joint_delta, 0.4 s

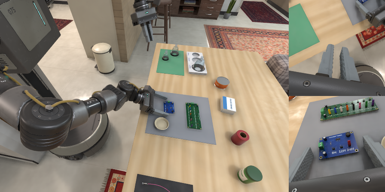R joints 73 37 -107 94 1 -61 104, 716 -244 14, 90 -7 -42, -8 -100 0, 90. L joints 119 7 -117 80 -46 21 123, 646 3 222, 28 -34 -90, -76 -65 1, 13. Torso joints 638. Camera 608 -630 536, 2 65 -76, 100 -2 1

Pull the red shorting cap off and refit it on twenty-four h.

R504514529531465483505500 L500500500501500500500500
